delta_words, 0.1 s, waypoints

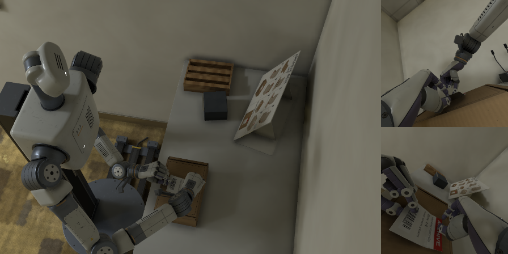R -35 1694 765, 12 95 29, 36 -31 88, 3, tips 15 35 123, 15 62 125, 6 43 74, -10 40 66, -21 39 60. L -130 1684 769, 87 40 -30, -43 90 -4, 1, tips 15 -34 124, 16 -56 125, 7 -45 64, -10 -42 56, -22 -41 51. Camera 1793, -2 85 52, 100 3 0

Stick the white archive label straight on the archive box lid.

R left 1 down 6 near 2 tipaway 0 open 12t499488503i500501500m500500499r500500499l500500500 L right 1 tipaway 0 open 9t500506500i500495500m500501507r500502507l501502506
